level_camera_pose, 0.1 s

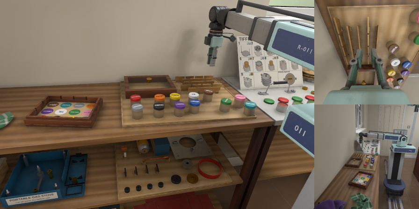R 290 325 1050, 0 100 0, 19 0 -98, 22. Base. Camera 487, 2 49 87, 100 -4 0
R572581512500600500519500402022 B500500500

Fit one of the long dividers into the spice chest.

R569594510500600500518500402022
